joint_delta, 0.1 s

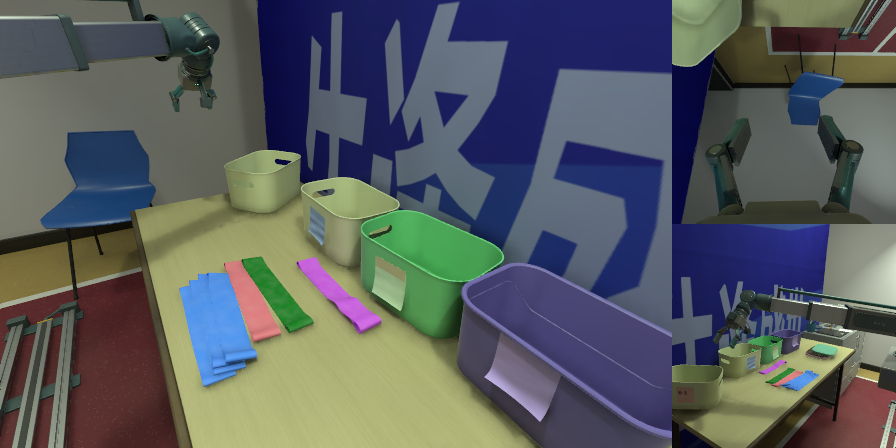R joints -26 95 142 144 40 -78 111, 711 484 331, -2 68 -73, -100 -5 -1, 77. Torso joints 690. Camera 511 -552 465, 50 74 -46, 84 -55 2

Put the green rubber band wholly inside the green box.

R514495488488466513413493
